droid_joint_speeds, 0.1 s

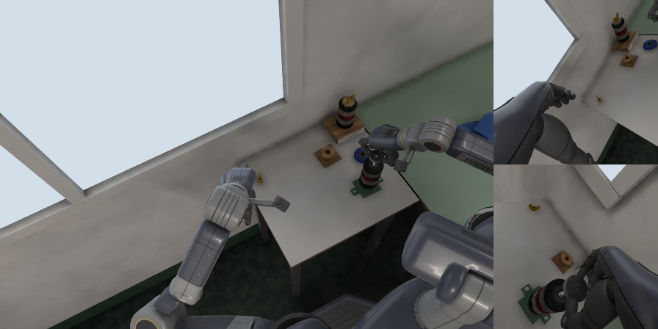R joints 77 75 -85 116 70 -65 14, 447 -244 188, 0 0 -100, 91 41 0, 20, tips 17 22 106, 17 70 108, 6 45 62, -10 42 56, -22 42 51. L joints 48 82 -51 113 78 -96 27, 442 147 339, 0 0 -100, -87 50 0, 96, tips 15 12 123, 21 -106 124, 4 -106 125, -13 -107 122, -28 -104 102. Torso joints 535. Base. Camera 36 242 1247, 47 -12 -87, -44 -89 -11

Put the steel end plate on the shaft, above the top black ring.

[0.06, -0.07, -0.28, -0.01, -0.18, 0.22, 0.01, 0.95, 0.000, 0.000, 0.000, 0.000, 0.000, 0.000, 0.000, 0.000, 0.000, 0.000, 0.000, 0.000, 0.000, 0.000, 0.000, 0.01, -0.03, -0.02, 0.02, -0.02, 0.01, 0.00, 0.00, 0.000, 0.000, 0.000, 0.000, 0.000, 0.000, 0.000, 0.000, 0.000, 0.000, 0.000, 0.000, 0.000, 0.000, 0.000, 0.010, 0.000, 0.000, 0.00]
